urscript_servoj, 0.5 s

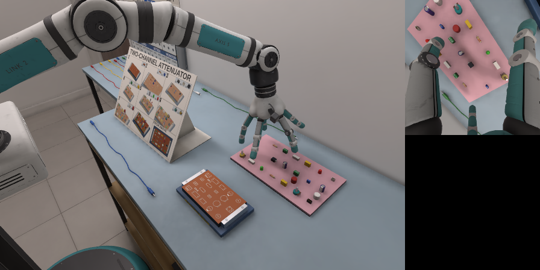R joints 19 65 52 -14 60 -100, 733 -290 883, -1 -22 -98, 3 97 -22, 158, tips 0 -89 147, 109 -35 133, 52 73 147, -53 72 147, -109 -35 133. Torso joints 701. Base. Camera 202 -672 1403, 46 64 -61, 78 -63 -7
servoj([0.3353, 1.1352, 0.9123, -0.2480, 1.0418, -1.7507])
rq_move(0)
set_thumb([0.000, -0.089, 0.147])
set_index([0.109, -0.035, 0.133])
set_middle([0.052, 0.073, 0.147])
set_ring([-0.053, 0.072, 0.147])
set_little([-0.109, -0.035, 0.133])
set_torso([0.701])
set_base([0.000, 0.000, 0.0000])

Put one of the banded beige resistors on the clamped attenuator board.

servoj([0.3829, 1.1793, 0.8134, -0.1845, 1.1653, -1.4366])
rq_move(49)
set_thumb([0.000, -0.073, 0.147])
set_index([0.113, -0.036, 0.129])
set_middle([0.041, 0.057, 0.147])
set_ring([-0.041, 0.055, 0.147])
set_little([-0.113, -0.037, 0.129])
